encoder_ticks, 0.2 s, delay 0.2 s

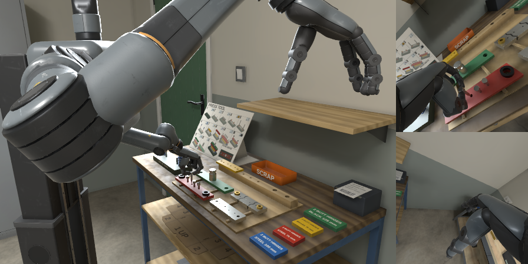R joints 45 72 -12 123 70 -98 48, 544 -267 528, 0 0 -100, 100 0 0, 96, tips 17 -13 122, 29 106 123, 6 107 125, -18 107 121. L joints -56 20 0 128 -9 -43 49, 244 421 71, 0 0 -100, -81 -59 0, 2, tips 17 -32 107, 25 -56 109, 6 -45 63, -14 -42 56. Torso joints 792. Base. Camera 391 -765 590, -9 96 -27, 100 9 -3
2565,2871,1913,3451,2845,935,2590,96,17,-13,122,29,106,123,6,107,125,-18,107,121,1409,2280,2043,3502,1946,1559,2609,2,17,-32,107,25,-56,109,6,-45,63,-14,-42,56,792,0,0,2048

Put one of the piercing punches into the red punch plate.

2565,2871,1914,3451,2845,935,2590,96,17,-13,122,29,106,124,6,107,125,-18,107,121,1418,2273,2039,3481,1938,1570,2608,1,18,-38,105,25,-51,106,6,-45,63,-13,-42,56,792,0,0,2048
